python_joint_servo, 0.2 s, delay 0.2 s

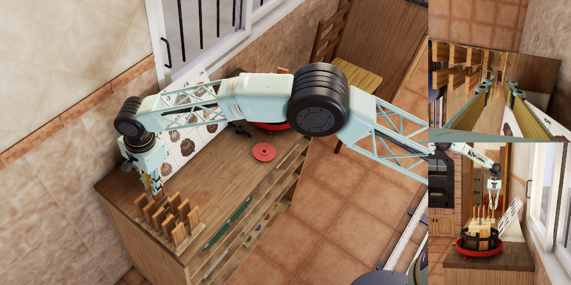R joints -26 62 54 0 64 -65, 962 457 1002, 0 0 -100, 100 2 0, 22. Torso joints 216. Camera 375 819 2051, 41 -47 -78, -77 -64 -1
arm.servo_j([-0.456, 1.086, 0.940, 0.000, 1.117, -1.131])
arm.gripper.move(0.022)
torso.move(0.216)

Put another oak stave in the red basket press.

arm.gripper.move(0.000)
